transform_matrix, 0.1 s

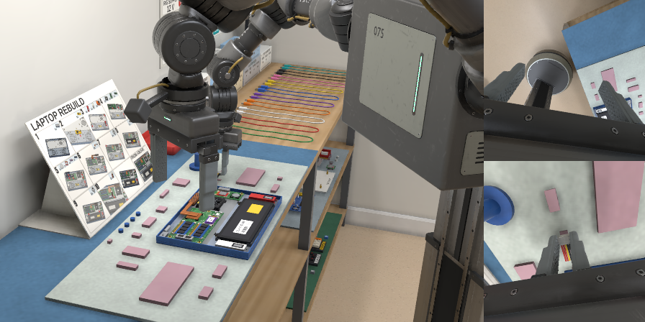R 227 -686 40, 0 0 -100, -83 56 0, 17. L 531 123 370, 0 0 -100, 34 -94 -1, 110. Base. Camera 742 982 766, -31 -88 -37, -95 31 4
right matrix: -0.564 -0.826 -0.002 0.227 -0.826 0.564 -0.003 -0.686 0.003 0.000 -1.000 0.040; gripper: 0.017
left matrix: 0.940 0.342 -0.002 0.531 0.342 -0.940 0.005 0.123 0.000 -0.005 -1.000 0.370; gripper: 0.110
base: 0.000 0.000 0.000

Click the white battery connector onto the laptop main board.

right matrix: -0.428 -0.904 -0.001 0.234 -0.904 0.428 -0.003 -0.663 0.003 -0.001 -1.000 0.066; gripper: 0.000
left matrix: 0.940 0.342 -0.002 0.531 0.342 -0.940 0.004 0.123 0.000 -0.004 -1.000 0.371
